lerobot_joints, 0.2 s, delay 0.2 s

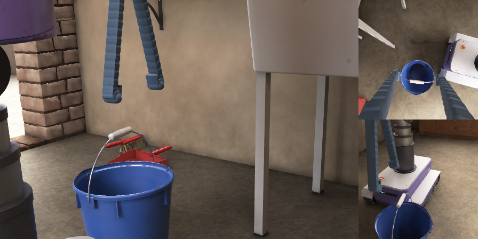R joints -21 70 115 -1 -6 104, 547 202 512, 0 0 -100, -99 -15 0, 160. Torso joints 187. Camera -323 -697 725, 73 64 -23, 64 -76 -5
{"j1.pos": -21.3, "j2.pos": 70.1, "j3.pos": 115.5, "j4.pos": -0.9, "j5.pos": -5.6, "j6.pos": 103.8, "grip.pos": 84, "t1.pos": 186.7}

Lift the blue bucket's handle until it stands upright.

{"done": true}
